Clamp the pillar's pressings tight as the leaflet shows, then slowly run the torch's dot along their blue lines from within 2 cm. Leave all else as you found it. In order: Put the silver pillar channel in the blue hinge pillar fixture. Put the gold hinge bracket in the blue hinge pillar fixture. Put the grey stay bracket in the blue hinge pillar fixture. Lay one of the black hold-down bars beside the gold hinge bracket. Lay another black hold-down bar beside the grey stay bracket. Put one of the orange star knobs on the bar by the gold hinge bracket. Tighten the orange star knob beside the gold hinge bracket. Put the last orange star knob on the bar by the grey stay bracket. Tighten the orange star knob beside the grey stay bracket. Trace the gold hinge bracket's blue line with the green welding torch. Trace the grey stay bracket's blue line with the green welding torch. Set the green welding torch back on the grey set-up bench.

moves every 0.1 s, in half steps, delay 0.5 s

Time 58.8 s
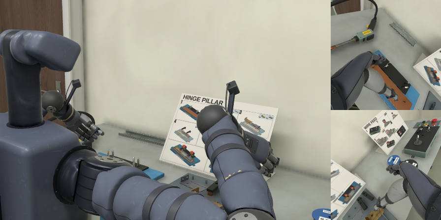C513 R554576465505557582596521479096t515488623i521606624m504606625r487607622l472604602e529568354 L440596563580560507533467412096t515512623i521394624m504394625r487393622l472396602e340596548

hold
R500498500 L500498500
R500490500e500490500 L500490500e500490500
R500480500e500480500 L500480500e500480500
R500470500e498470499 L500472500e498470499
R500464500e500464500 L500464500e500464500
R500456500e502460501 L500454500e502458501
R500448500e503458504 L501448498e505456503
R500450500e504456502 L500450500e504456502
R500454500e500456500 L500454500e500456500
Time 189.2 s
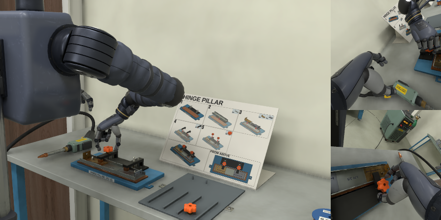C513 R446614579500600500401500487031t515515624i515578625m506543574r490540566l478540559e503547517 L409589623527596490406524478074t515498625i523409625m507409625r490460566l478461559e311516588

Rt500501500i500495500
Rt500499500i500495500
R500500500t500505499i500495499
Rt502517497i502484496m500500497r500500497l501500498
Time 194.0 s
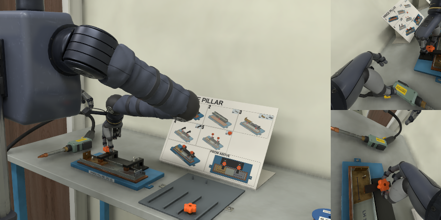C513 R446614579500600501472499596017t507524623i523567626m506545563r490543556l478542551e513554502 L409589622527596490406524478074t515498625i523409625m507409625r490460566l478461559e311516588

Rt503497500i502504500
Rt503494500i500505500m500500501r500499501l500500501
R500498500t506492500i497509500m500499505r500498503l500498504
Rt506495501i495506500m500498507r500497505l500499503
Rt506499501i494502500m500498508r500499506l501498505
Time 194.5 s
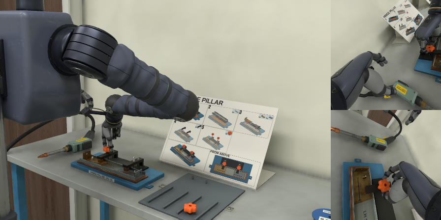C513 R446614579500600501472499596019t504523623i523568626m506545563r490543556l478542551e513554502 L409589623527596490406524478074t515498625i523409625m507409625r490460566l478461559e311516588

Ri496500500m500500506l500500503
Ri497500500m500500504r500500502l500500503
R500498500t501501500i498500500r500500502l500500502
R500490500m500500501r500500502
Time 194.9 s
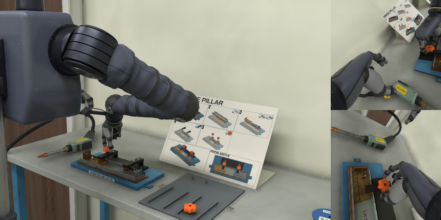C513 R446614579500600501473499596030t510515623i522576626m506544566r490542558l478541553e513554502 L409589622527596491406524478074t515498625i523409625m507409625r490460566l478461559e311516588

R500472500r500500502
R507460490r500500502l501500501
R527462464500498500500m500500501e536472473
R549474440500496500500l500499501e553472444
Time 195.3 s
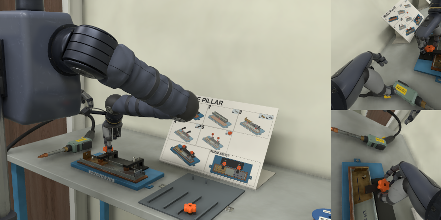C513 R446614579500600501473499596030t514516624i516577626m506543573r490541563l478540557e513554502 L409589622527596491406524478074t515498625i523409625m507409625r490460566l478461559e311516588

R562490422500496500500l500499501e559478420
R567500413500496500500
R568504411498496499500
R567506413497496501500
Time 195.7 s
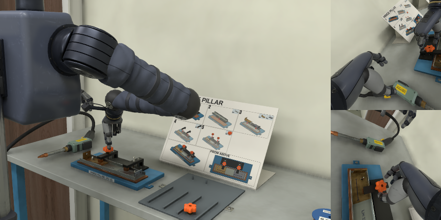C513 R447608577500600501473499596029t515516624i515577626m506543574r490541566l479540559e517550500 L409589623527596490406524478074t515498625i523409625m507409625r490460566l478461559e311516588

R567506413499496502500
R569506414500496500500e530458389
R570504412498496499500
R570504412498496499500
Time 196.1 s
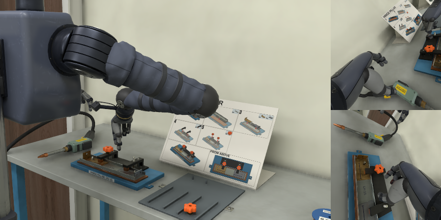C513 R461606560500600501470499595029t515516624i515577626m506543575r490541566l479539560e529546480 L409589622527596490406524478074t515498625i523409625m507409625r490460566l478461559e311516588

R567506413499494502500
R567504413
R569504414498496499500
R569506414498496499500
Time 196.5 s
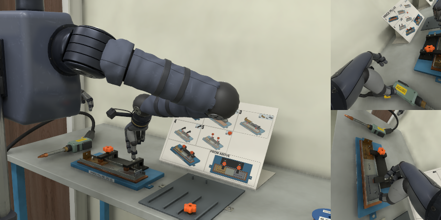C513 R476607541500600501468499595029t515516624i515577626m506543575r490541566l479539560e535538456 L409589623527596490406524478074t515498625i523409625m507409625r490460566l478461559e311516588

R569506414500496500500
R569506414500496500500
R569504414498496499500
R566506415498494499500
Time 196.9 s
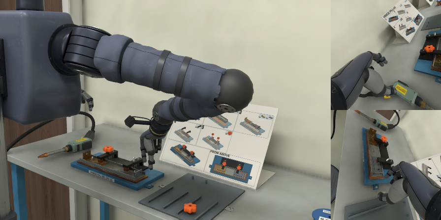C513 R491608522500600501465499594029t515516624i515577626m506543575r490541566l479539560e534527432 L409589622527596490406524478074t515498625i523409625m507409625r490460566l478461559e311516588

R564508418
R553514431500496500500
R532526460
R512532486
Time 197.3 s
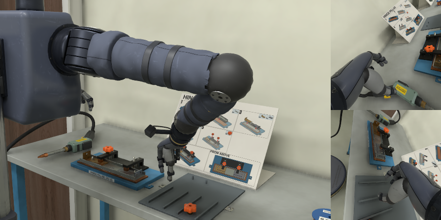C513 R506609503500600501462499593029t515516624i515577626m506543575r490541566l479539560e525519413 L409589622527596490406524478074t515498625i523409625m507409625r490460566l478461559e311516588

R503520499
R500506500
hold
hold
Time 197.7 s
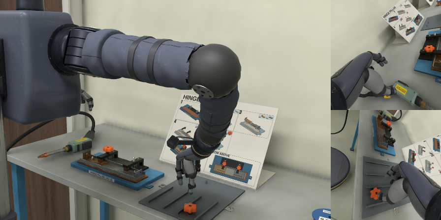C513 R518612487500600501460499592029t515516624i515577626m506543575r490541566l479539560e520516404 L409589622527596491406524478074t515498625i523409625m507409625r490460566l478461559e311516588

hold
R504512502500498500500
R506526505
R504536505
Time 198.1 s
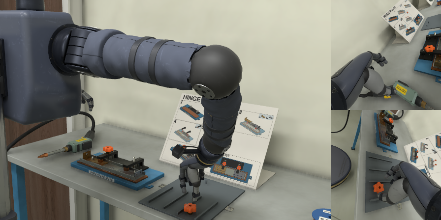C513 R519615487500600500459500591029t515516624i515577626m506543575r490541566l479539560e520517406 L409589623527596490406524478074t515498625i523409625m507409625r490460566l478461559e311516588

R504538502501500498500
R503532499
R501524498
R498514499
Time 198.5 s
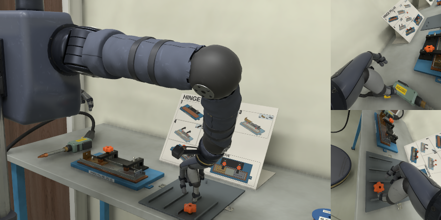C513 R519617487500600500459500591029t515516624i515577626m506543575r490541566l479539560e522518407 L409589622527596491406524478074t515498625i523409625m507409625r490460566l478461559e311516588

hold
R500500500
hold
Rt501504500i500495500
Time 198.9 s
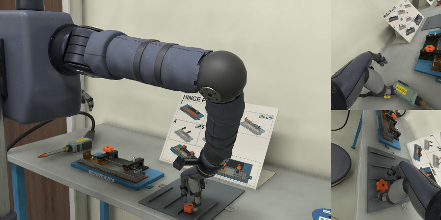C513 R520624487501600501459500591029t515516624i515577626m506543575r490541566l479539560e525520411 L409589622527596491406524478074t515498625i523409625m507409625r490460566l478461559e311516588

Rt501505500i500494500
Rt500505500i499494500
Rt500504500i500494500
Rt500504500i500493499
Rm500500499
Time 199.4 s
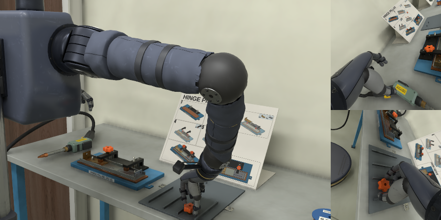C513 R520626487501600501459500591028t515517624i515576626m506543575r490541566l479539560e525521412 L409589622527596491406524478074t515498625i523409625m507409625r490460566l478461559e311516588

Rt501510498i502489497m500500497r500500497l500500498
Rt501517496i502484495l501500497
Rt501518496i502484496m500500497r500500497
Rt501519496i502483496m500500497r500500497l501501497
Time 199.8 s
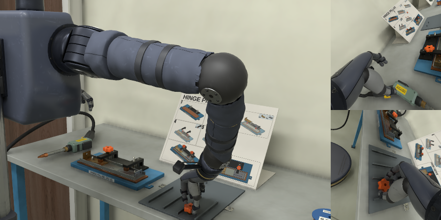C513 R520626487501600501459500591021t515521624i515570626m506543575r490541566l479539560e525521412 L409589622527596491406524478074t515498625i523409625m507409625r490460566l478461559e311516588

Rm500500497r500500497
Ri502483495m500500497r500500497l500500498
Rt502517496m500500497r500500497l500500498
hold
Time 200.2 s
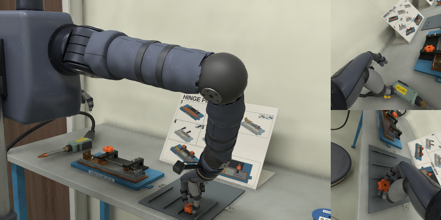C513 R520626487501600501459500591019t515522624i515568625m506543571r490541563l479539557e525521412 L409589622527596491406524478074t515498625i523409625m507409625r490460566l478461559e311516588

R500496500m500500497r500501497l500501498
R500492500
R500488500
R500484500m500501498r499501499l500501499
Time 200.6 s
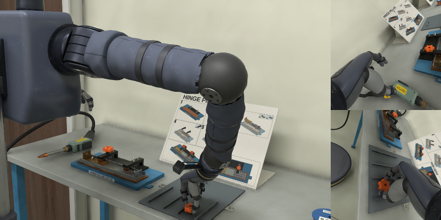C513 R520626487501600501459500591019t515522624i515569625m507543567r490540560l479540554e525521412 L409589622527596491406524478074t515498625i523409625m507409625r490460566l478461559e311516588

R500472500
R497462505500498500500
R481460528500494500500m500501499r500501499l500501499
R464466553499490502500
